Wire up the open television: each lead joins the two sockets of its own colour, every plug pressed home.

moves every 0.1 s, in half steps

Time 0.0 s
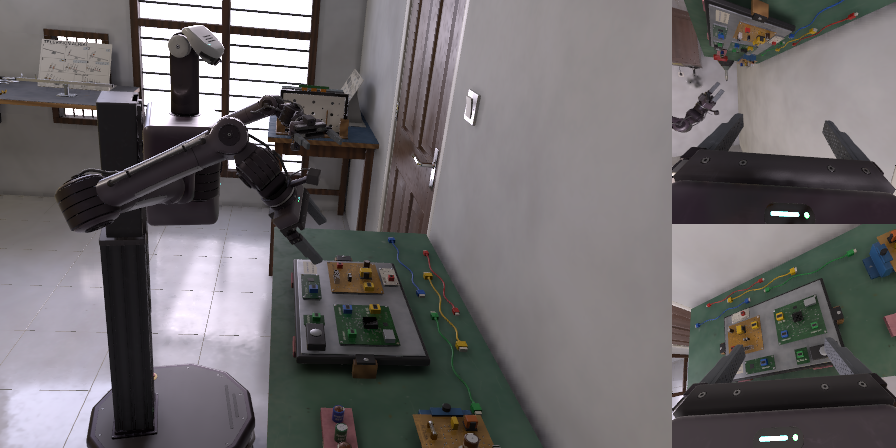C524 R504630518560576524497532405110e395607492 L504621676555518418583496555110e395639737

R498498499 L498498499
B501498495
B504494483
L498500499 B508489466
B512484451
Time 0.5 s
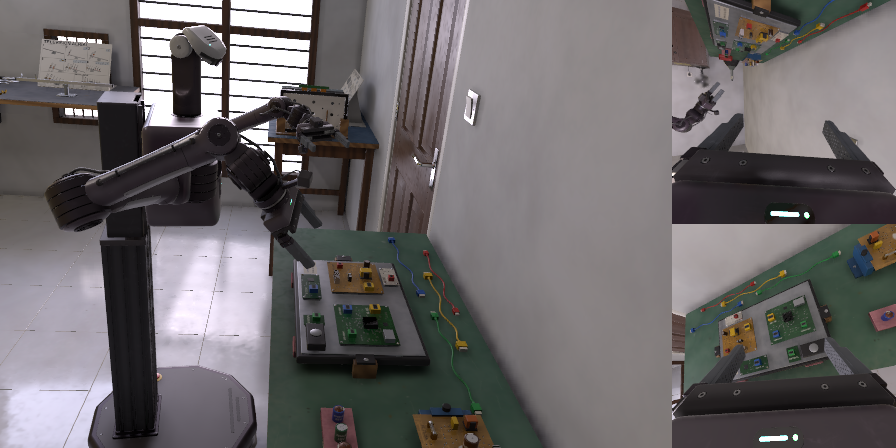C524 R501629511561576520492531405110e392607490 L509621669551518416586496551110e404639735

B515480440
B516478435
B516478434
B515479438
B512482446
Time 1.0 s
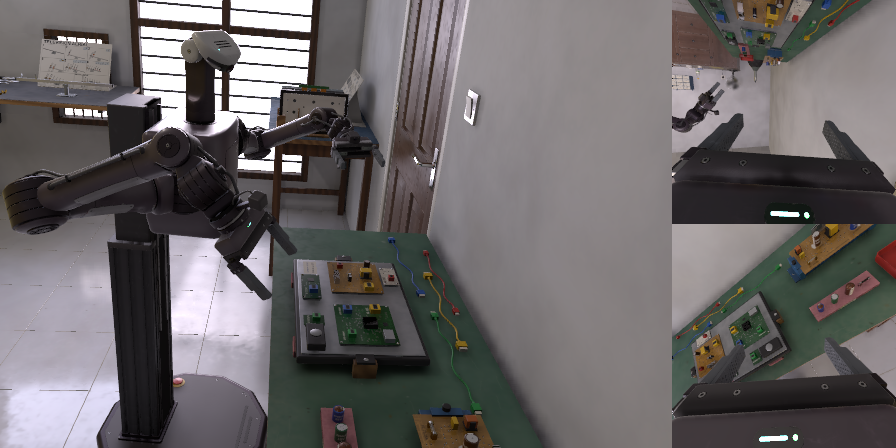C524 R485630477564576504468532411110e374607486 L533621627527518405596496527110e445639721

B509486459
R496498505 B506492474
hold
hold
hold
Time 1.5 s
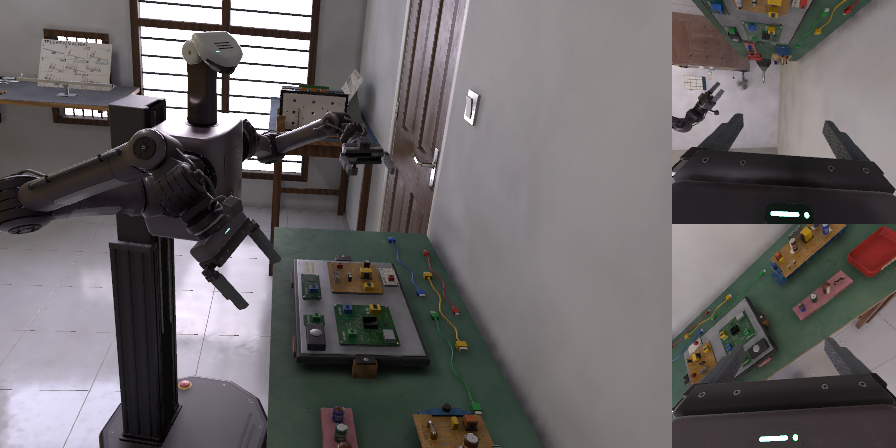C524 R479629470565576500462532413110e367607486 L537621617521518404598496521110e458639713

hold
hold
hold
hold
hold
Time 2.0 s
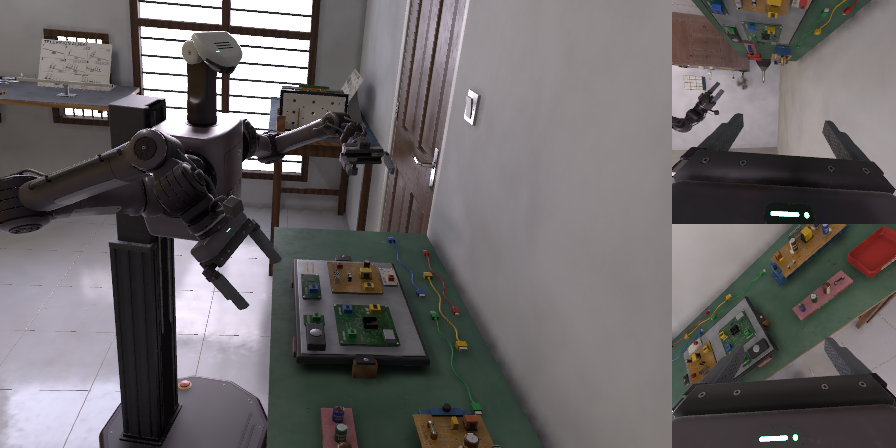C524 R479630470565576500462532413110e368607486 L537621616521518404598496521110e458639713

L497500501500500500460
L504506495502500501460
L516514487504500499460
L528526476508498501500
L538536467512496502500
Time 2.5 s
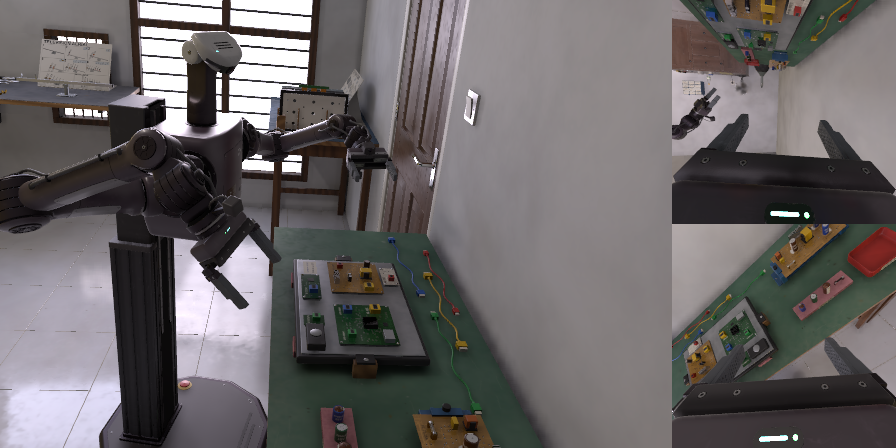C524 R479629470565576500462532413110e368607486 L542625612522523405598496521089e462637713

L552546457514496503460
L561554450516496504460
L563560444519498505469
L564560440519498505500
L564558440518496504500
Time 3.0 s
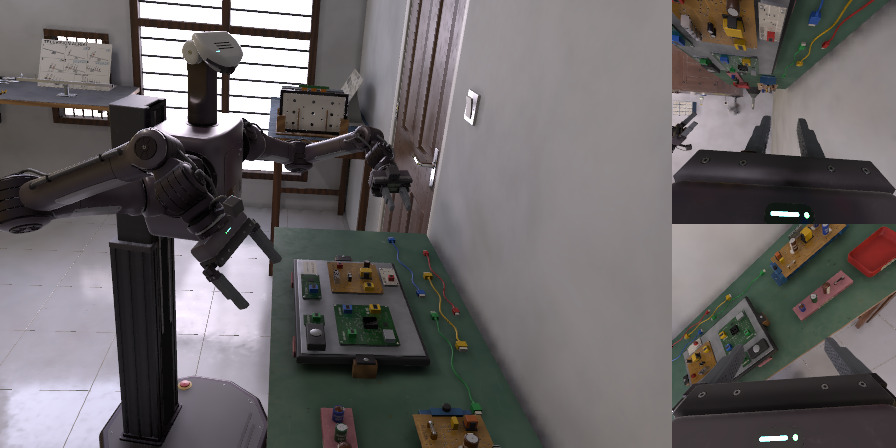C524 R479630470564576500462532413110e367607486 L557639599522537410597496523036e483640700

L565558443516496504500
L565558445516496504500
L567560444514496503500
L567558444513496505500
L565558445511496504500
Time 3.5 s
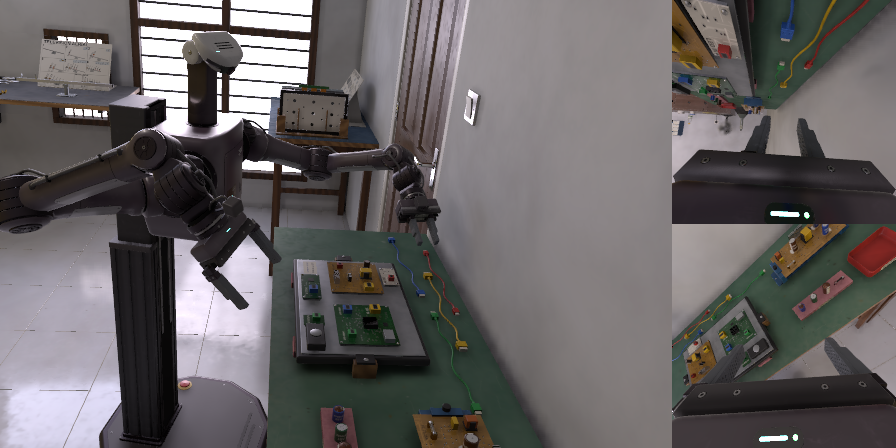C524 R479630469565576500462532413110e367607486 L578657581522551417597497525036e500638681

L564560447511496504500
L561564450511496504500
L552566455509496503500
L542568462508496503500
L530562470504496501500
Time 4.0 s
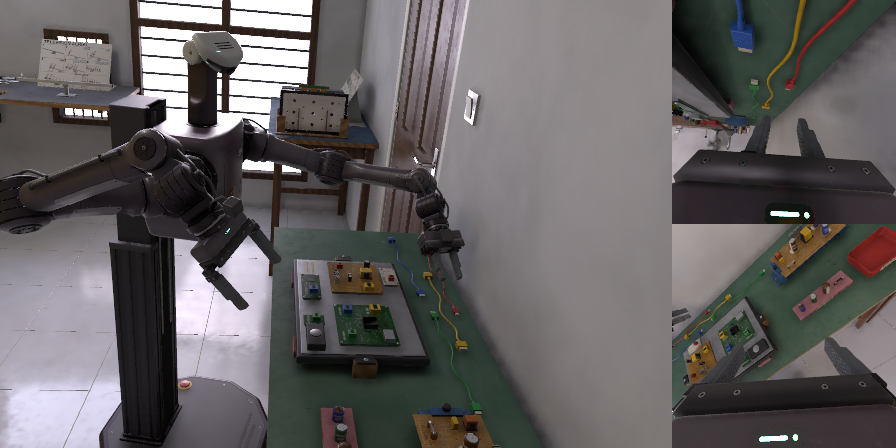C524 R479630469565576500462532413110e367607486 L593675568522560423596498527036e510633658

L519552482502498501500
L510536491502498501500
L502520494
L499508497
hold
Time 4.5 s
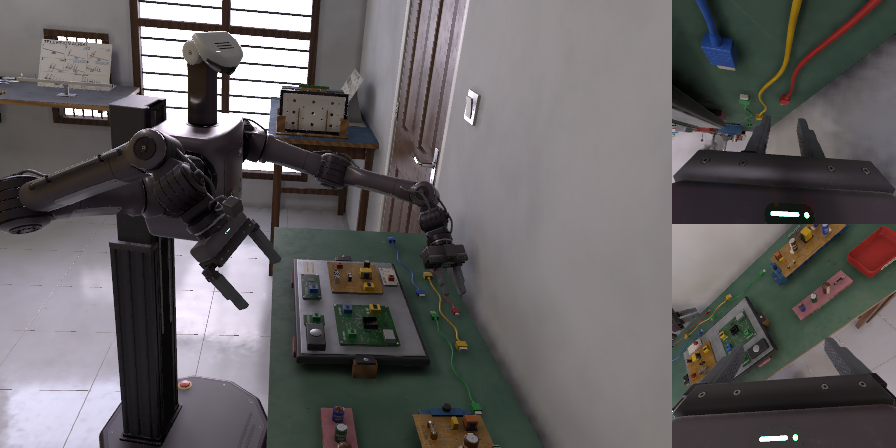C524 R479630469565576500462532413110e367607486 L595683566523561424596498528036e511633649

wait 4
L494498504
hold
hold
hold
L498504499499500502500
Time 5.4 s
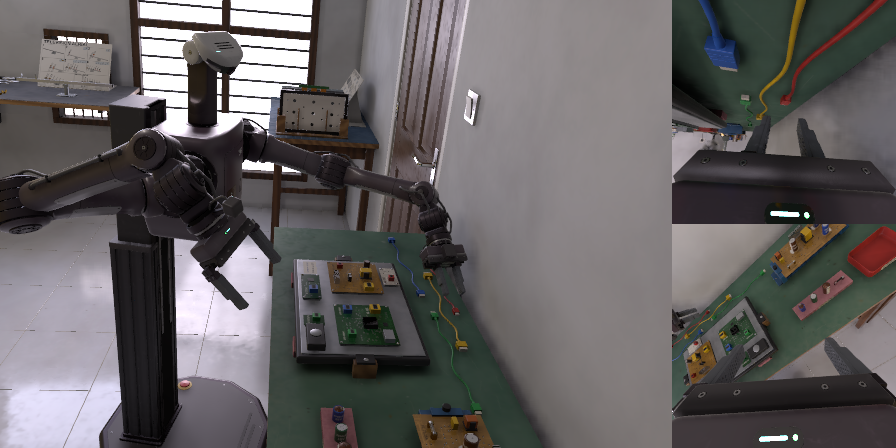C524 R479630469565576500462532413110e367607486 L595683566523561424596498528036e511633650

L500512494
L502524488497500501500
L503530486497502503500
L502528488
L502520490
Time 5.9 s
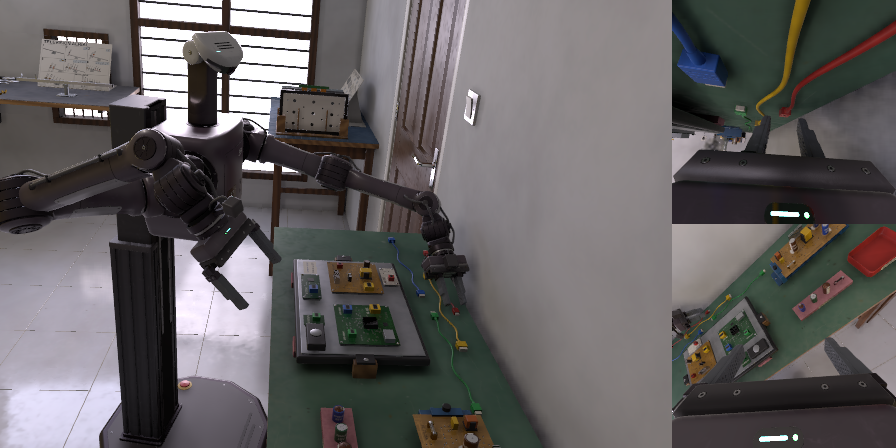C524 R479630469565576500462532413110e367607486 L596689563521560423596501527036e511631639

L499514496
L498506499
hold
L495500502
L495498502498500499464
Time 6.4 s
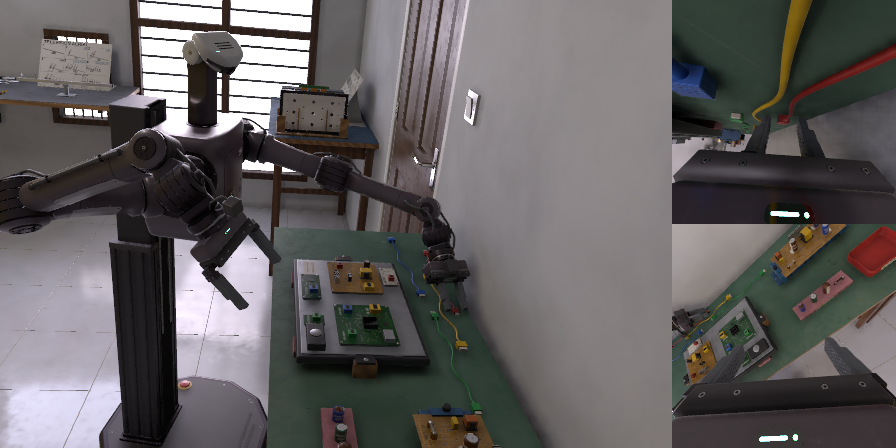C524 R479630469565576500462532413110e367607486 L597692562521560423596501527036e511630634

hold
L495498502
hold
hold
hold
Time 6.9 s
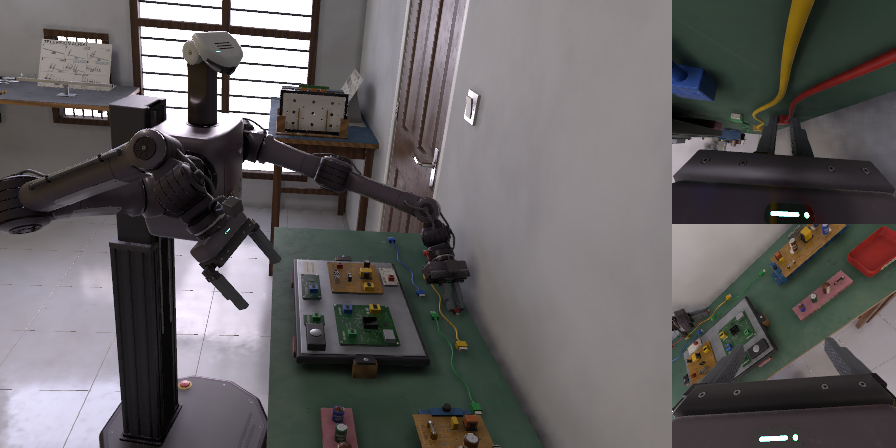C524 R479630469565576500462532413110e367607486 L597692562521559422596501527014e511630634

hold
hold
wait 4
L493498502
hold
L494498504
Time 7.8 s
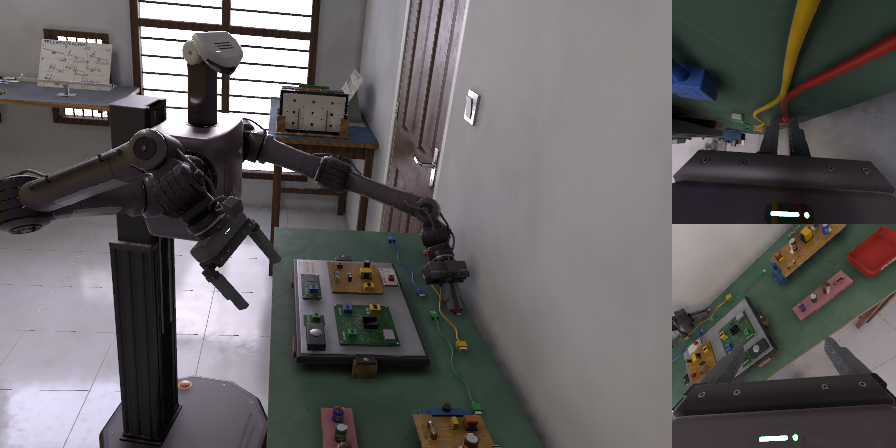C524 R479630469565576500462532413110e367607486 L596692561521559422596501527013e511631635

hold
hold
L494492504
L491488507503500497500e502510537
L484486520506504489500e499520572
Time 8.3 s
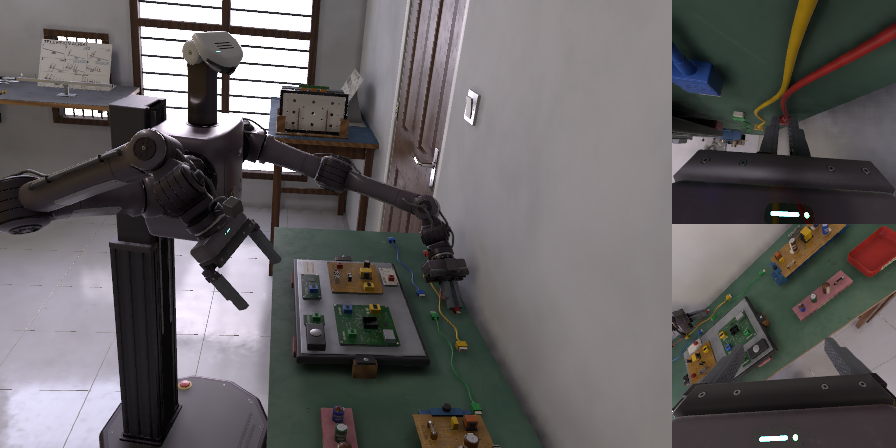C524 R479630469565576500462532413110e367607486 L596691562521560423596500527013e511632639

L476484532509510480500
L465478543517514470500
L456472546524518464500
L446464544530522460500
L441458540535524457500
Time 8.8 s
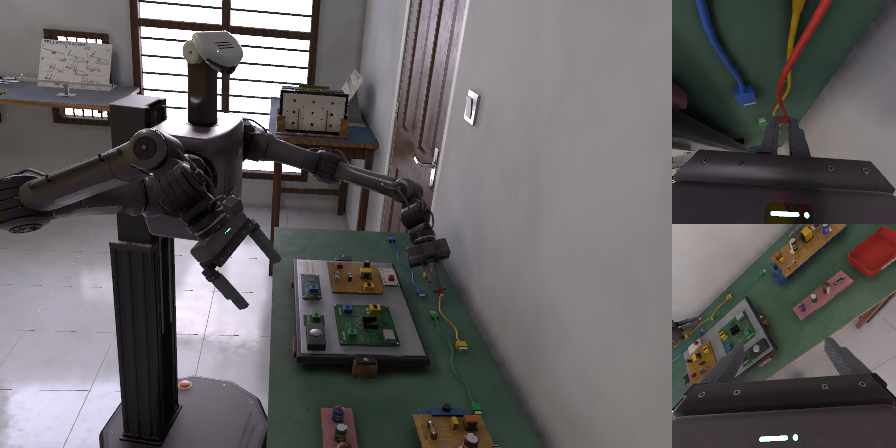C524 R479630470565576500462532413110e367607486 L585684574531568433593464507013e507636667

L439456533538526459500
L440460525540526461500
L440470519543526464500
L441478517544528467500
L443484517544528467500
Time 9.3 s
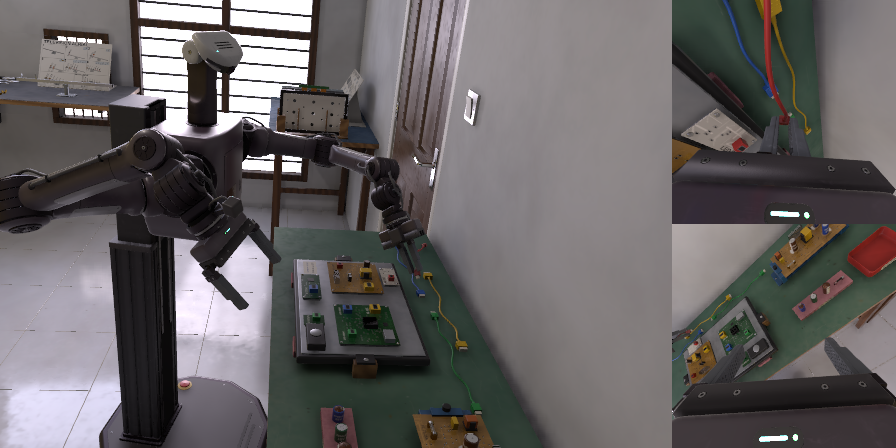C524 R479630469565576500462532413110e367607486 L569675580543577453572439466013e505626678

L441486515545528470500
L439486516546528472500
L437486515548530475500
L438484513549530477500e519442466
L441482510550530480500e523410449
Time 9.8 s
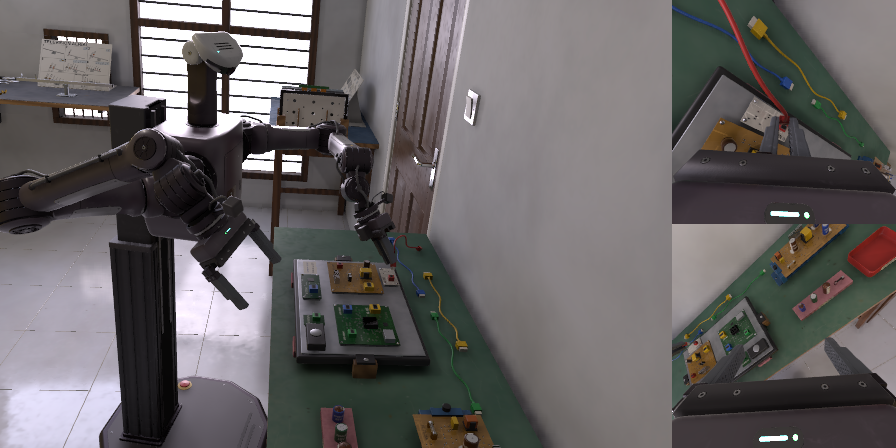C524 R479630470565576500462532413110e367607486 L553672584553581476541450423013e508615675

L454482503551528482500e519396430
L470484494552528487500e513392407
L493492485550526491500e504408401
L511494481546524491500e495426398
L518498479538520495500e490444411
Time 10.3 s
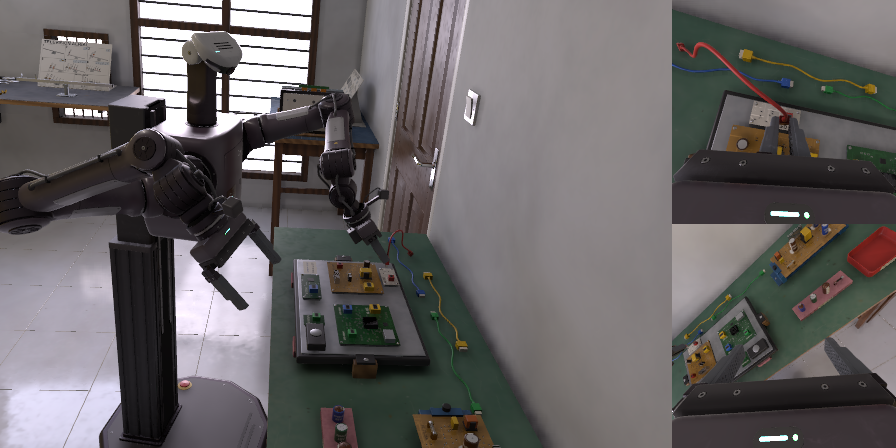C524 R479630469565576500462532413110e367607486 L550669580559581499514489402013e510590652

L519500482529516498500e488462428
L514502490518510498500e489476454
L507502498e492486474
L502500501502502501500
hold
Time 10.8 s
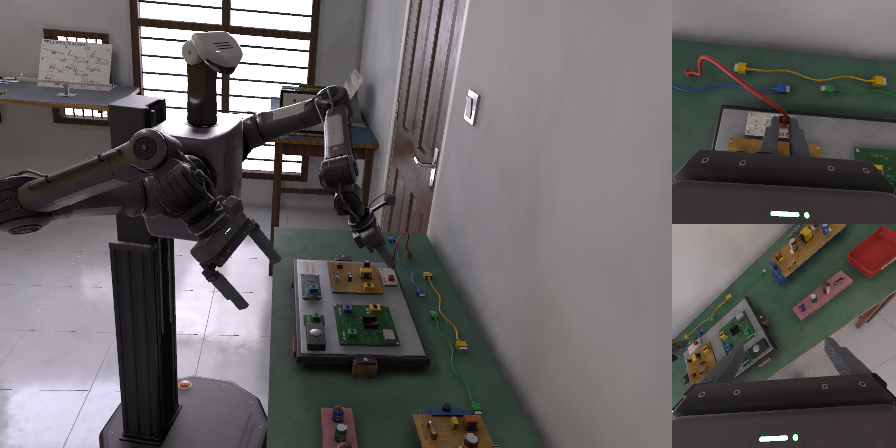C524 R479630469565576500462532413110e367607486 L553670578560580505508500400013e507583641

hold
hold
hold
hold
L501500503
hold
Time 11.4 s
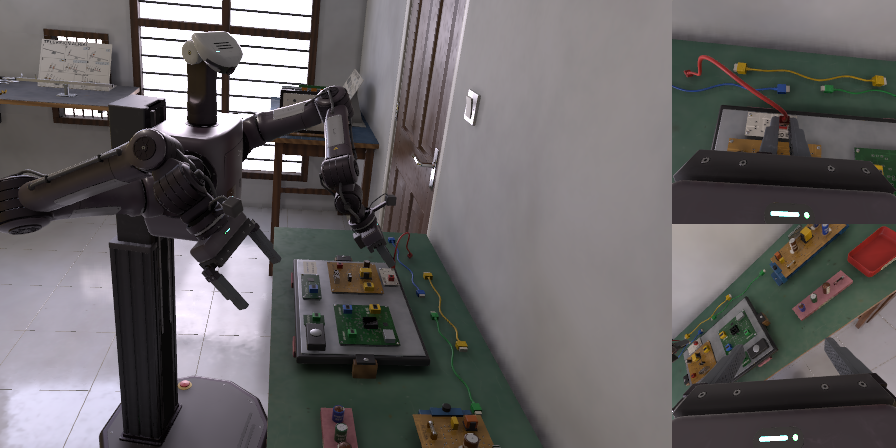C524 R479630469565576500462532413110e367607486 L553670578559580505508500400013e507583641

hold
L499498502
hold
hold
L497504501
L497508501501500498500e499498491
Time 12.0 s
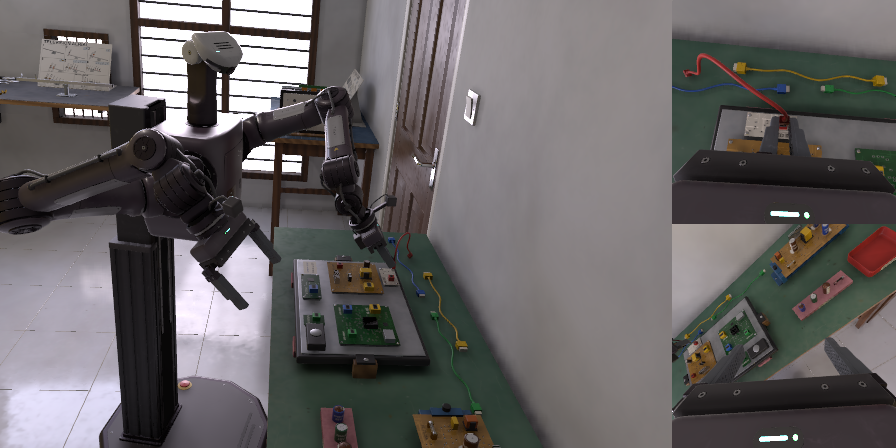C524 R479630469565576500462532413110e367607486 L553671578560580505508500400013e508583641

L499510502e498496489
L499508502e497496490
L499510504e497498490
L497510501e497496490
L497510501e498496489
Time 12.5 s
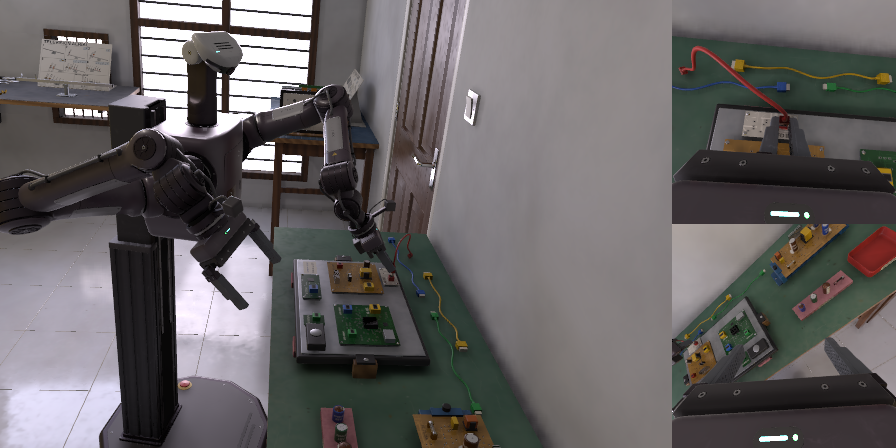C524 R479630469565576500462532413110e367607486 L553674578560580505508501400013e507582638

L499510502e496494488
L497510501e496494488
L497510503e496496488
L497514503e499500491
L497518503
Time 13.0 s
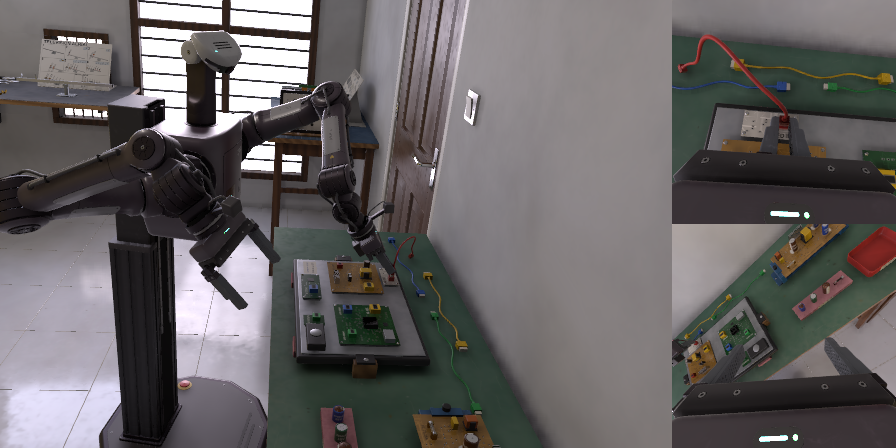C524 R478629469565576500462532413110e367607486 L553675578561579505508500400013e506580636

L497522503
L497524503
L497524503
L497524503
hold
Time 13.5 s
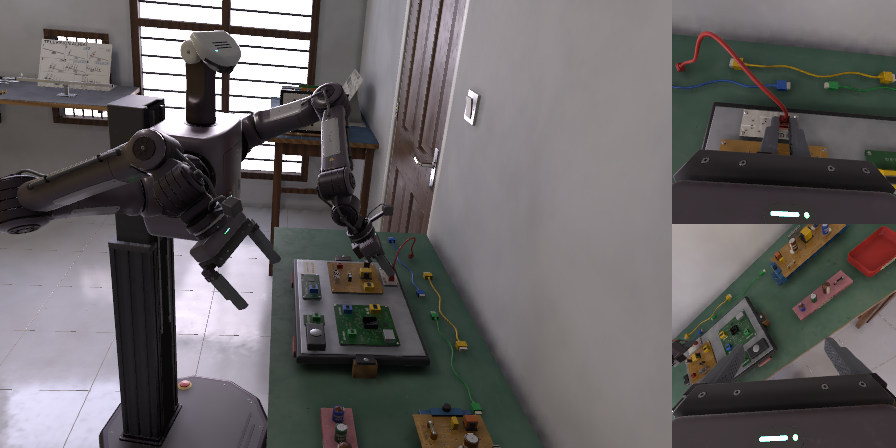C524 R478630469565576500462532413110e368607486 L553676578562578505508500400013e506581635

hold
L497508501499500502500
L499498502500500500500
L499496502
L499494502
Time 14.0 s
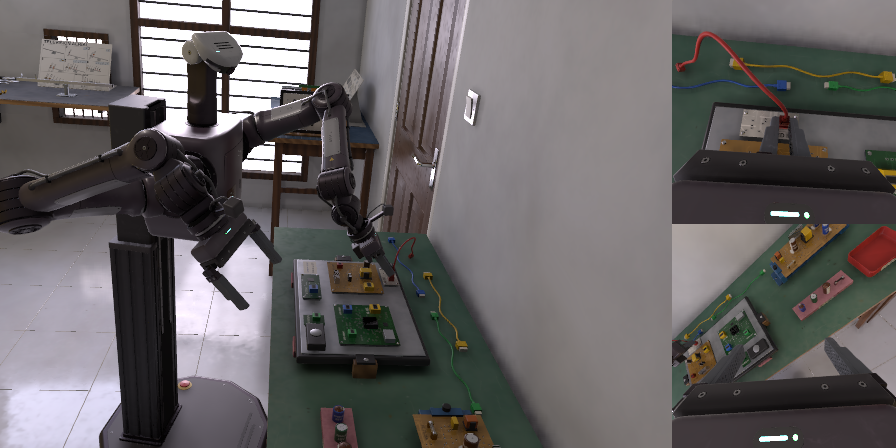C524 R479630469564576500462532413110e368607486 L553676578562579505508500400013e506580635

hold
hold
hold
L497498501500500500500
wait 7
L499498502500500500517
hold
hold
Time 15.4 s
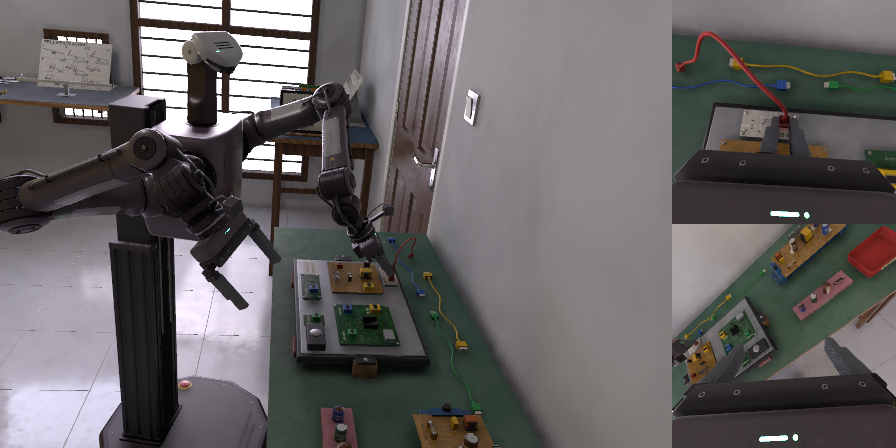C524 R479630469565576500462532413110e367607486 L553676578561579505507501400013e506580635

hold
hold
hold
L497500503
hold
L497498503
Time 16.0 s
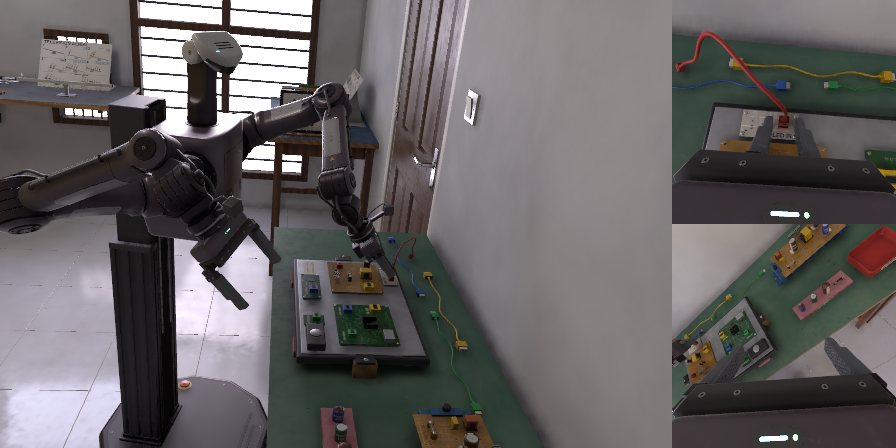C524 R479630469565576500462532413110e367607486 L553676578562579505508500400030e506580635

L493488502
L487478502499500497500
L477470500499498497500
L472464501497498501500
L472458501492494504500
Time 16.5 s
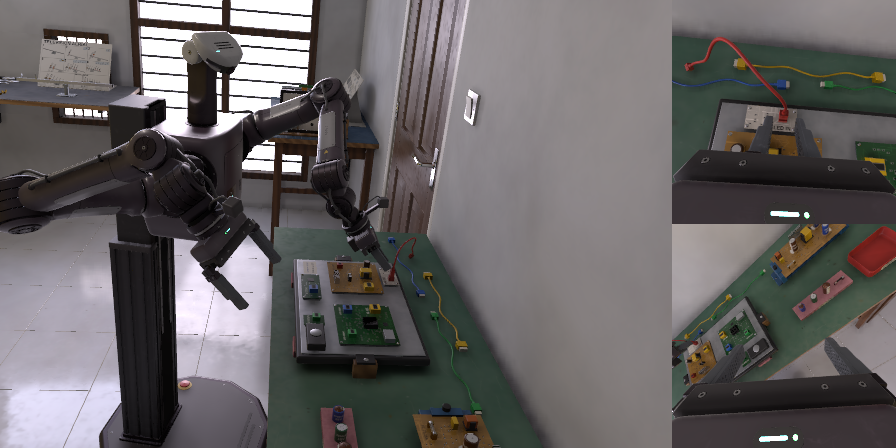C524 R479630469565576500462532413110e367607486 L549670577562578505508499400030e504577637

L478458501483488506500e485470522
L491466501473480509500e485470531
L503472503466472511500
L516478504461464513500
L522484504458458515500
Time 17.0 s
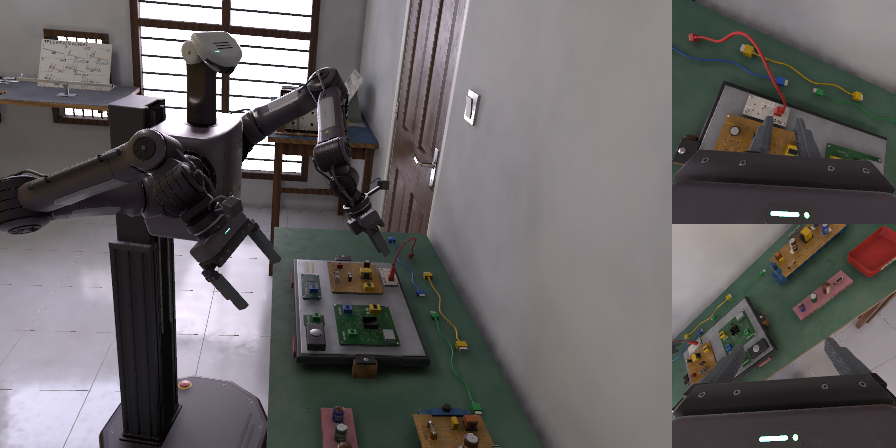C524 R479630469565576500462532413110e367607486 L547662577556583497527479406030e502573647

L522486504464458512500
L518486502472464507500
L512490502482472504500
L508492503489482502500
L503496503496492501500
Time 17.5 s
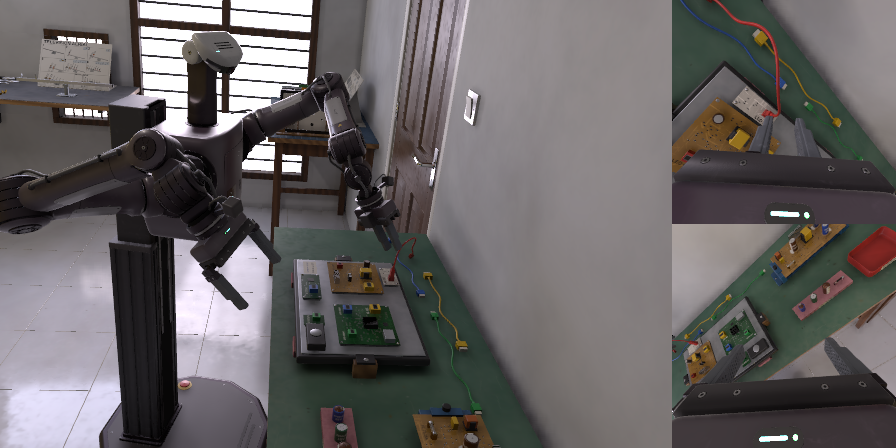C524 R479630469565576500462532413110e367607486 L553659577551586492558459430030e504576652

hold
hold
hold
R499496502 L497496501
R499486502e503486497 L497486501e501488498
R497474503e501474498 L499474502e501474498
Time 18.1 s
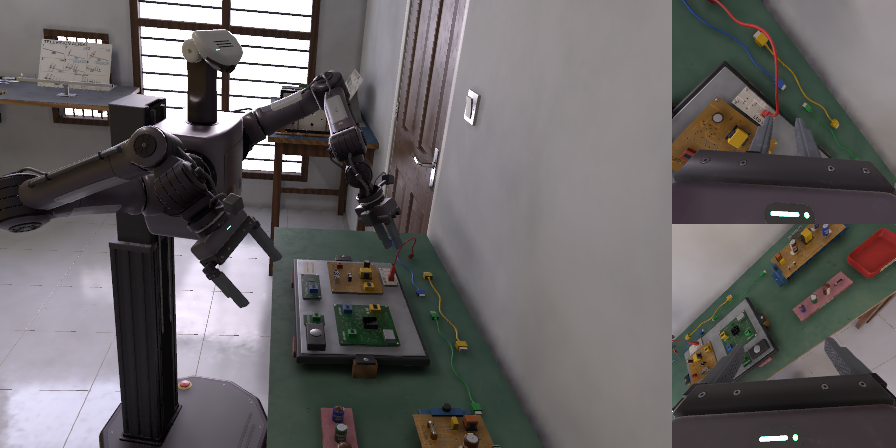C524 R479628469565576500462532413110e368606486 L553658578551586492559459430030e504575652

R497464503e500462500 L499464504e501464498
R497456503e503458497 L497456503e501460498
R499446504e504452495 L497446501e498454499
R499448502e504454495 L499448502e498456499
R497454501e503458497 L499456504e501460498
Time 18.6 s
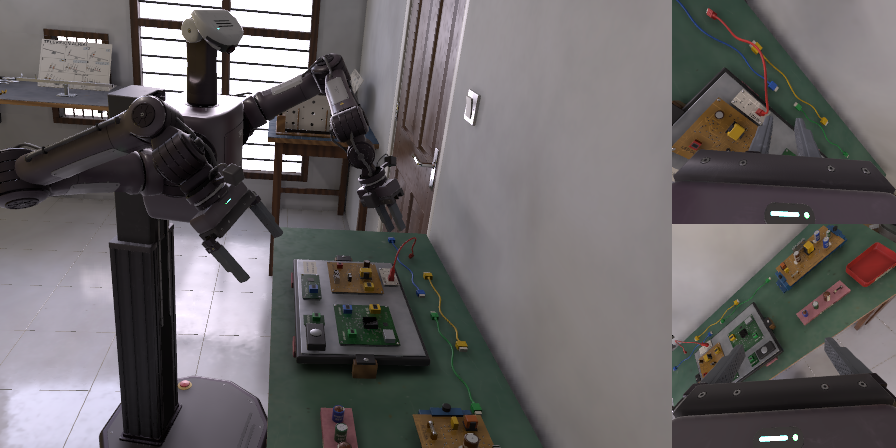C524 R479615469565576500462532413110e368595485 L553644578551586492559459430030e503563652

R497458503e503458497 L499460504e501460498
R499458504e503458499 L499458502e501460498
R499460504e503460499 L499460502e501462498
R497460503e503460497 L497458501e501462498
R497460501e501460498 L497460503e501462498
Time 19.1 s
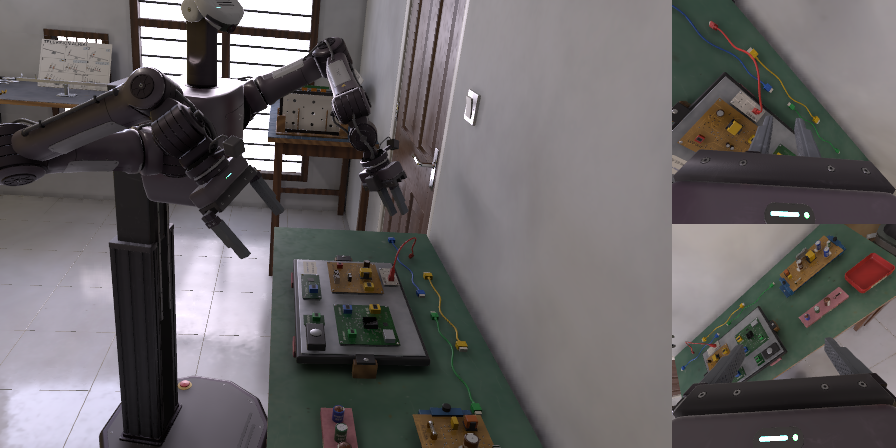C524 R479605469565576500462532413110e368584485 L553634578551586492559459430030e503552652

R499460502e503460497 L497460503e501462498
R499462504e501460498 L499462502e501462498
R497462503e501460498 L499462502e501462496
R497458503e501458498 L499460504e501462498
R497456503e503458497 L497458503e501462498
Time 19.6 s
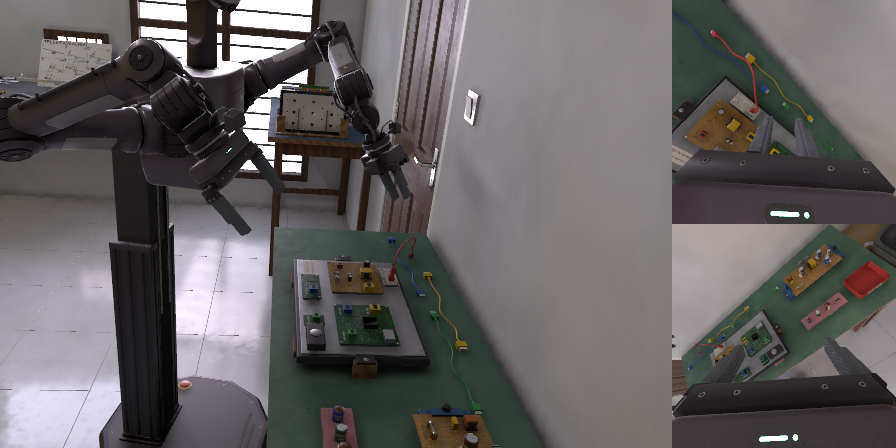C524 R479593469565576500462532413110e368573486 L553623578551586492559459430030e503541652

R497458503e503460497 L497458503e501462498
R499462502e503460497 L497462501e501462496
R499464502e501460498 L499464502e503464497
R499470504e500462500 L499470502e503466497
R497480503e500474500 L497480503e503476497
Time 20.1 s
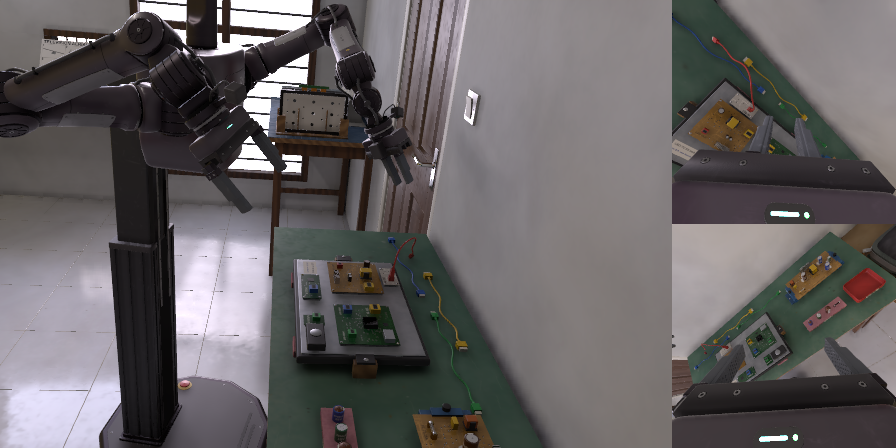C524 R479584469564576500462532413110e367562486 L554613578551586492559459430030e504531652

R497490503
hold
L499498502
hold
hold
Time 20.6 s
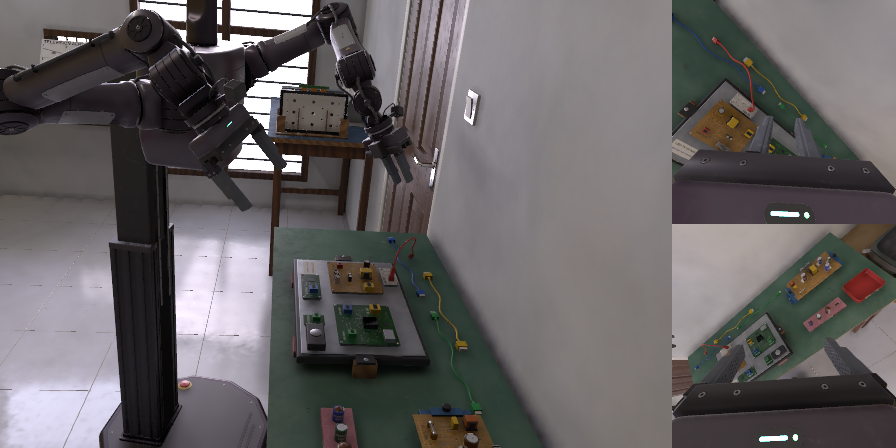C524 R479584469565576500462532413110e367561486 L554613578551586492559459430030e504530652

L498502506496492501506
L500506511489484502500
L502514518481476506500
L504520523476466508500
L507526528471452509500
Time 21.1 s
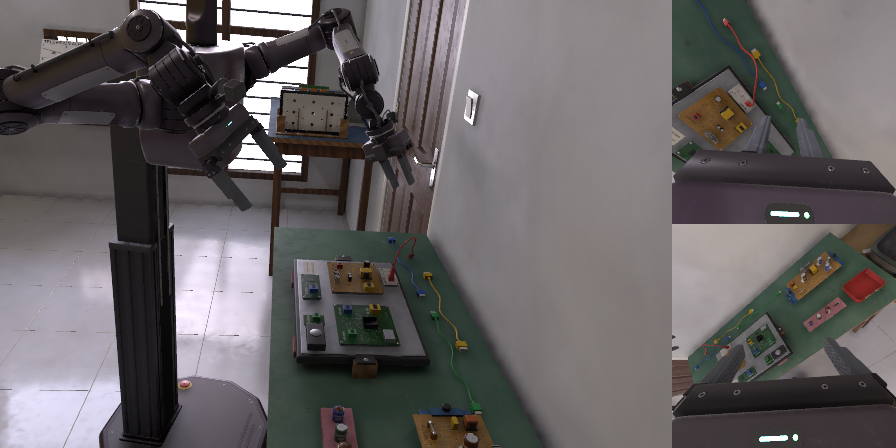C524 R479584469565576500462532413110e367561486 L554617581549587490574453453036e505534656

L509532533466444511500
L510534536464440512500
L510534536464436512500
L510534538464436510500
L510536538466436511500
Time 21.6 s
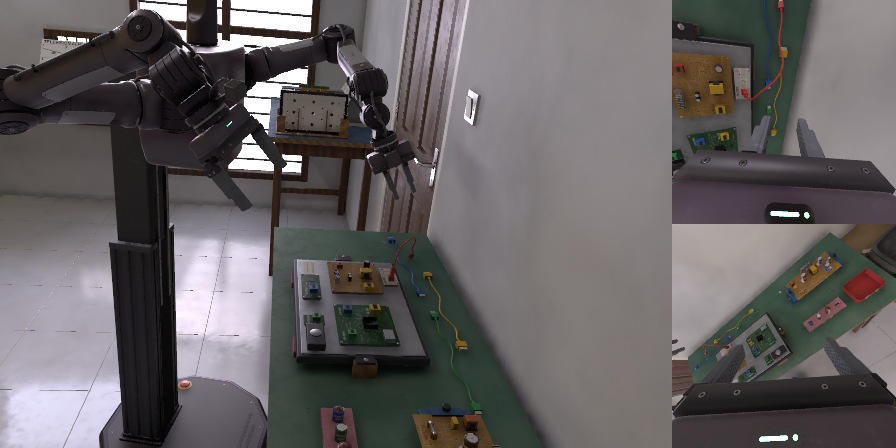C524 R479584469565576500462532413110e367561486 L558627590545588488588457519036e507544666

L510536538466436511500
L510536538466434511500e497532531
L510536538466434511500
L510534538466434511500
L510534538466436511500
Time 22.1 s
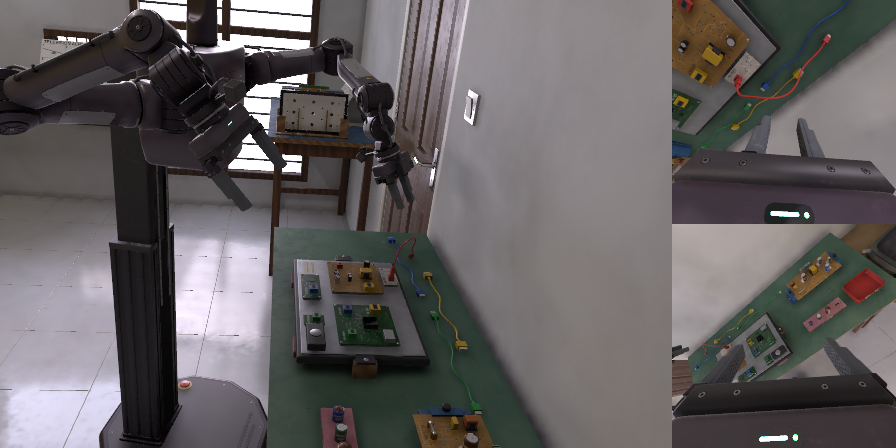C524 R479584469565576500462532413110e367561486 L561637600543589487560482578036e506554675

L510536538468436512500
L510536538468434512500
L510536538469434510500
L512536536471432509500
L510536538472432507500e495526515
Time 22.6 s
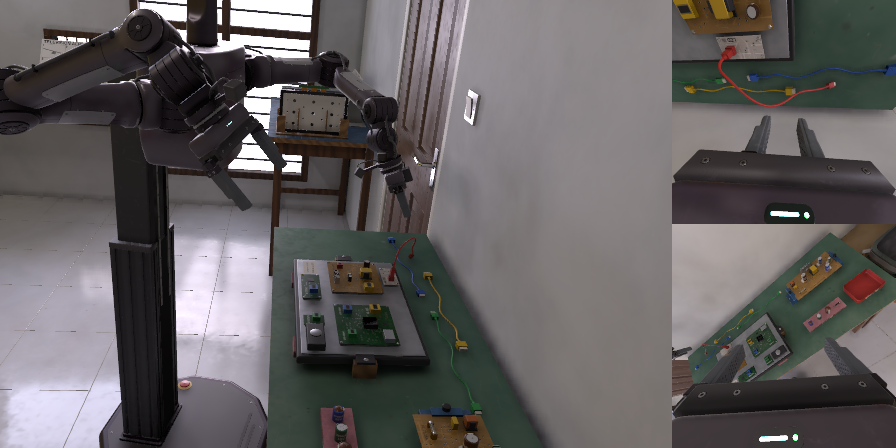C524 R479584469565576500462532413110e367561486 L564648610542590488502512599036e504565682

L510534538473432505500
L510536538473432505500
L512536536471432504500
L512536538471432502500
L510536538471432502500
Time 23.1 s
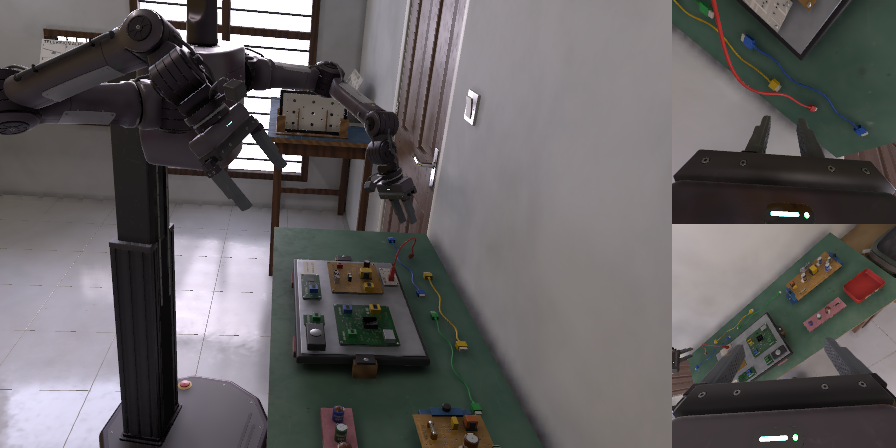C524 R479584469565576500462532413110e367561486 L568658620545589493442535573036e501573687

L510536538471432502500
L510536538470434500500
L509536535470434500500e488526509
L509538535471432498500e492522505
L509538529472434496500e490530503
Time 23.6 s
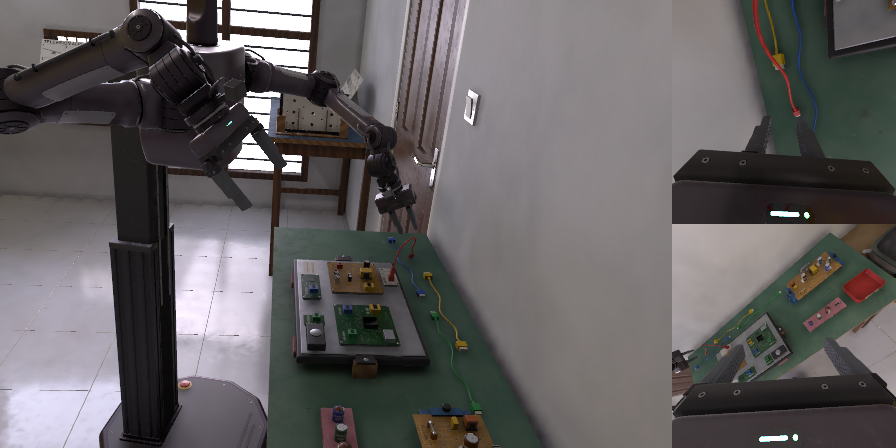C524 R479584470565576500462532413110e367561486 L571669629548588498413548512036e498581690

L508542524474440497500e492534499
L508542520476446496500
L505538515481458495500
L503532510487470495500
L502522505492482497500
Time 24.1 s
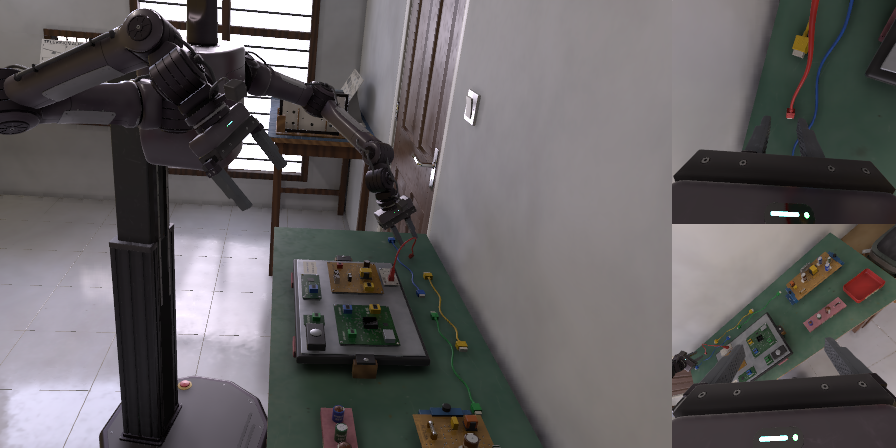C524 R479584470565576500462532413110e367561486 L573679633551586503419549468036e496589689

L501516503496492499500
hold
hold
hold
L501506503499502502500
L504514501501504504500
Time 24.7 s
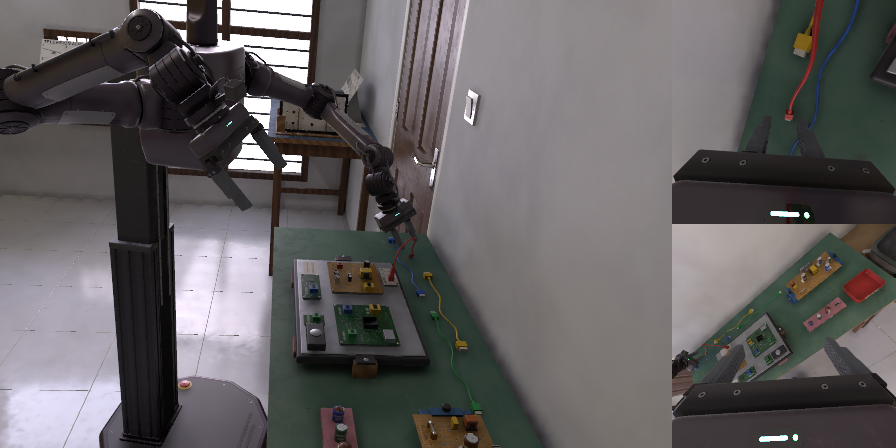C524 R479584470565576500462532413110e367561486 L573681633551586503420549466036e496590688

L506524500502506507500
L510530502502504507500
L508530503501504504500
L506524502
L501516503
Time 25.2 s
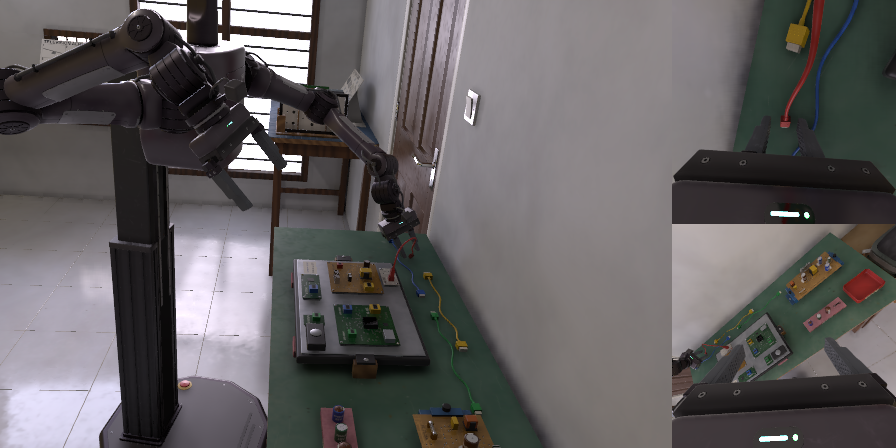C524 R479584469564576500462532413110e367561486 L576689633547588502416545470036e498593684

L499510502
L499504502
hold
hold
L497498501500500500464
hold
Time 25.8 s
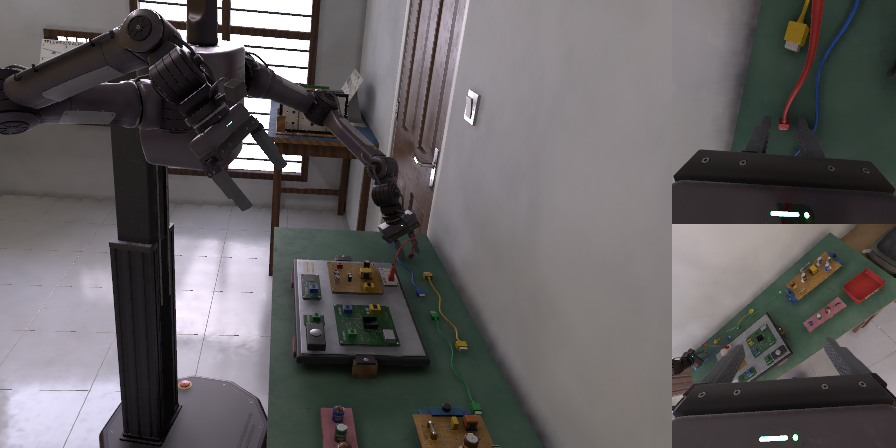C524 R479584469565576500462532413110e367561486 L576690633547588502416545470036e498594683

hold
hold
hold
hold
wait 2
L497490501
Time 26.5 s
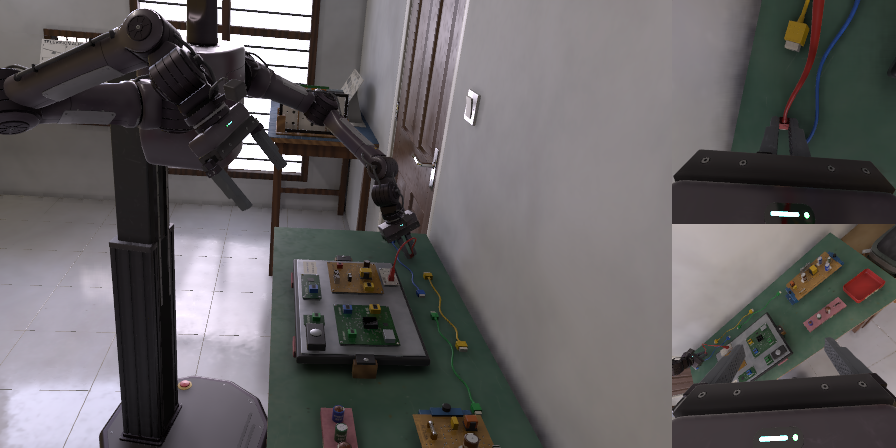C524 R479584469565576500462532413110e367561486 L576690633547588502416545470013e498594683

L496480499498498499500
L492464497494492500500
L489448494491486501500e499480515
L481434489487480502500e498476518
L473426482481474499500
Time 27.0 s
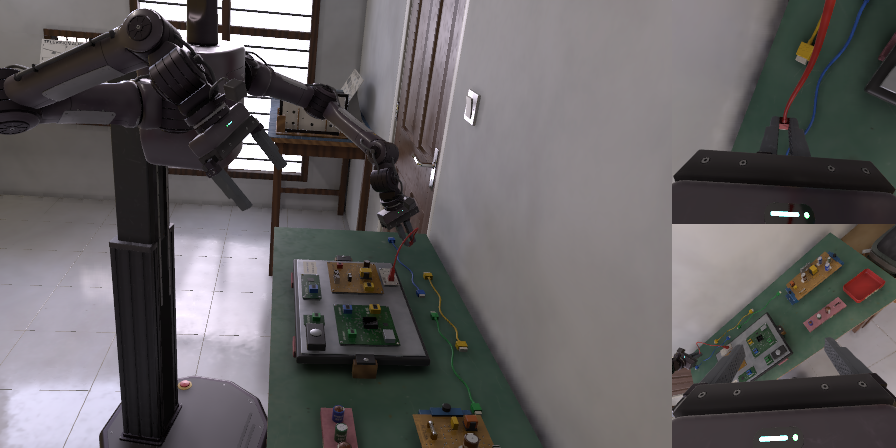C524 R479584470565576500462532413110e367561486 L574679632547588501419543459013e497590687

L459434472477468498500
L447446464477464498500
L437462456475462497500
L429478449474460495500
L424490445476460491500
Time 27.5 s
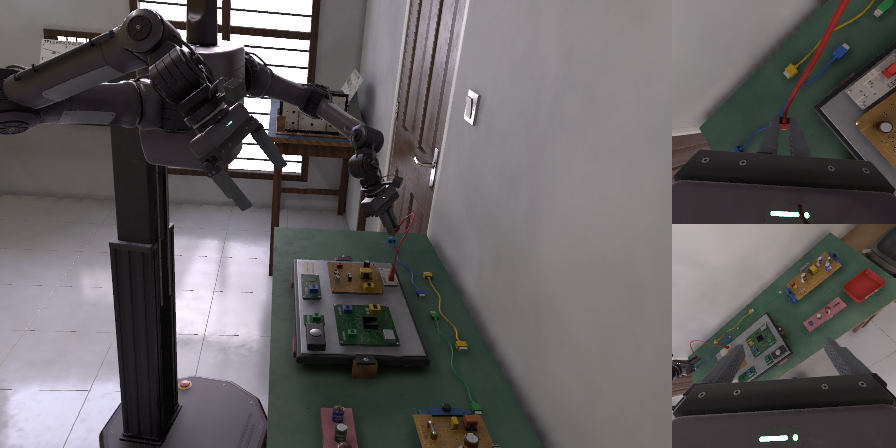C524 R479584470565576500462532413110e367561486 L557666619551586497444531423013e493591691

L419498441476460489500
L419500441475460487500e501538475
L419500443476460483500
L421500442475462480500
L421502442476462478500
